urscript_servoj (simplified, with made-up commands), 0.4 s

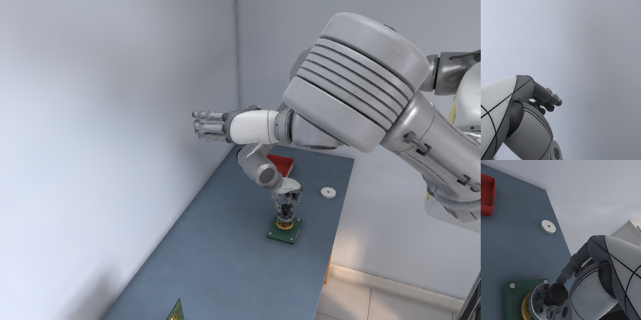R joints 87 8 -116 60 -71 88 1, 520 -15 110, 0 -1 -100, -47 -88 1, 19, tips 15 26 134, 17 74 136, 7 48 68, -11 47 60. L joints -40 136 54 143 -149 76 16, 551 254 570, 85 -47 -25, -49 -87 -4, 104, tips 9 10 133, 25 -112 135, 7 -113 135, -11 -113 131. Torso joints 890. Base. Camera 117 831 936, 47 -68 -56, -84 -55 -3
right: servoj([1.5133, 0.1483, -2.0297, 1.0534, -1.2365, 1.5272, 0.0156])
right: rq_move(209)
right: set_thumb([0.015, 0.026, 0.134])
right: set_index([0.017, 0.074, 0.136])
right: set_middle([0.007, 0.048, 0.068])
right: set_ring([-0.011, 0.047, 0.060])
left: servoj([-0.6972, 2.3776, 0.9511, 2.4956, -2.5950, 1.3317, 0.2719])
left: rq_move(0)
left: set_thumb([0.009, 0.010, 0.133])
left: set_index([0.025, -0.112, 0.135])
left: set_middle([0.007, -0.113, 0.135])
left: set_ring([-0.011, -0.113, 0.131])
set_torso([0.890])
set_base([0.000, 0.000, 0.0000])

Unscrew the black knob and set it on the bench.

right: servoj([1.3762, 0.2743, -1.9049, 0.9500, -0.9539, 1.4799, 0.5344])
right: rq_move(191)
right: set_thumb([0.013, 0.022, 0.134])
right: set_index([0.016, 0.080, 0.135])
right: set_middle([0.007, 0.046, 0.077])
right: set_ring([-0.011, 0.044, 0.067])
left: servoj([-0.6967, 2.3773, 0.9514, 2.4967, -2.5949, 1.3327, 0.2722])
set_base([0.000, 0.000, 0.0001])
